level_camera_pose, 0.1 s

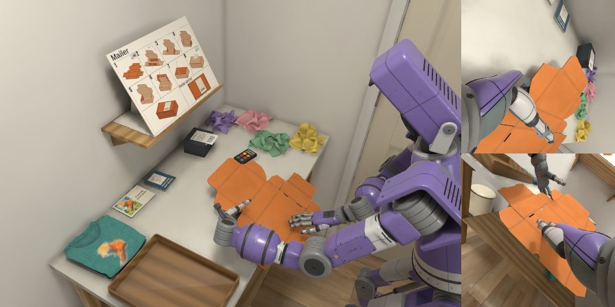R 331 1110 849, -13 99 4, -95 -14 29, 29, tips 55 104 74, 27 144 97, 4 152 103, -18 144 97. L 37 1009 905, 59 11 80, 56 -77 -31, 96, tips 15 12 123, 21 -106 124, 4 -106 125, -12 -107 122. Base. Camera 1875, 0 64 77, 100 -1 0
R583777462487599504405486529029t500500500i500500500m500500500r500500500 L509752476559511580556423469096t500500500i500500500m500500500r500500500 B500500500

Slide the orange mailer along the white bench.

R575774467489599503405488528030t500500499m500501499
